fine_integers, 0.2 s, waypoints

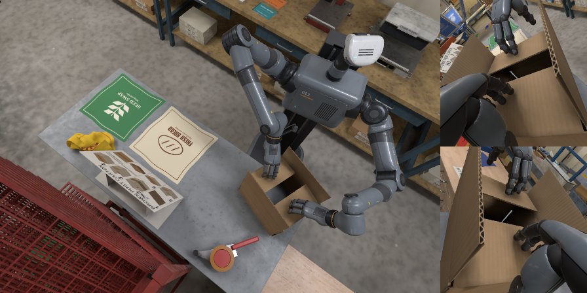R 416 -71 228, -3 0 -100, 90 43 -3, 96, tips 16 -13 122, 30 112 121, 6 106 124, -18 107 121. L 552 143 231, 0 -1 -100, 8 100 -1, 96, tips 16 13 122, 30 -111 121, 6 -107 124, -18 -107 121. Base. Camera 921 -151 1299, -40 -13 -91, -45 89 7
41641,-7118,22825,-16716,-26325,286,9600,1643,-1295,12181,2972,11214,12076,560,10636,12399,-1799,10703,12137,55228,14259,23087,-1284,-31358,171,9600,1648,1289,12169,2963,-11121,12082,560,-10659,12449,-1797,-10683,12114,0,0,0

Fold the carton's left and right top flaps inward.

41688,-7147,21100,-16685,-26291,388,9600,1655,-1301,12181,2920,10694,12333,560,10670,12420,-1843,10694,12142,55261,14200,21270,-1324,-31324,75,9600,1668,1225,12200,2910,-10735,12284,560,-10696,12475,-1798,-10691,12114,0,0,1
